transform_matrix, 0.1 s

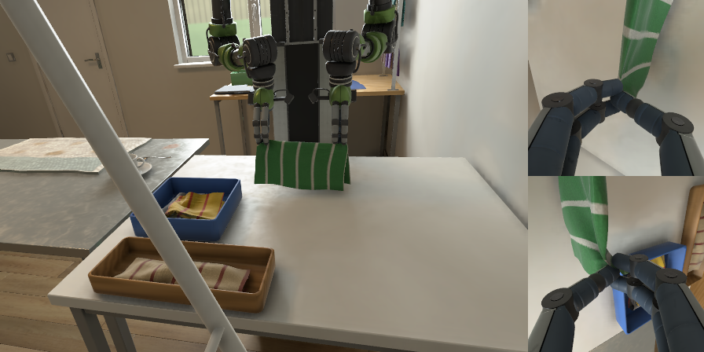R 349 -76 154, 50 0 -87, 87 0 50, 0, tips 0 -5 144, 12 4 147, -12 -1 144. L 351 135 153, 50 0 -87, -87 1 -50, 0, tips 0 3 141, 12 -2 142, -12 1 145. Base. Camera 1213 123 451, -88 -21 -42, -20 98 -7
right matrix: -0.002 0.865 0.501 0.349 1.000 0.001 0.002 -0.076 0.001 0.501 -0.865 0.154; gripper: 0.000; thumb: 0.000 -0.005 0.144; index: 0.012 0.004 0.147; middle: -0.012 -0.001 0.144
left matrix: -0.008 -0.868 0.496 0.351 -1.000 0.008 -0.001 0.135 -0.003 -0.496 -0.868 0.153; gripper: 0.000; thumb: 0.000 0.003 0.141; index: 0.012 -0.002 0.142; middle: -0.012 0.001 0.145
base: 0.000 0.000 0.000

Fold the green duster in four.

right matrix: -0.010 0.866 0.500 0.350 1.000 0.008 0.006 -0.048 0.001 0.500 -0.866 0.154; thumb: 0.000 0.018 0.130; index: 0.012 -0.015 0.136; middle: -0.012 -0.013 0.136
left matrix: 0.001 -0.863 0.504 0.351 -1.000 -0.002 -0.002 0.162 0.003 -0.504 -0.863 0.154; thumb: 0.000 -0.010 0.133; index: 0.012 0.007 0.138; middle: -0.012 0.016 0.137
